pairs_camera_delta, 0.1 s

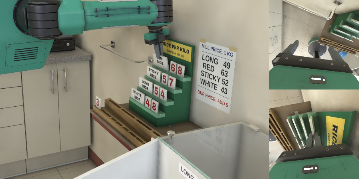R 119 -160 1785, 17 90 40, 86 -34 38, 7. L -121 -332 1875, -3 95 31, 62 26 -74, 110. Base. Camera 675, 2 -95 -31

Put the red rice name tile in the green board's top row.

R: position x=-1 y=+4 z=+1 grip=-1 | L: position x=+0 y=+0 z=+0 rotation rx=+0.1 ry=+0.0 rz=+0.0 | base forward=+0 left=+0 turn_left=+0.0
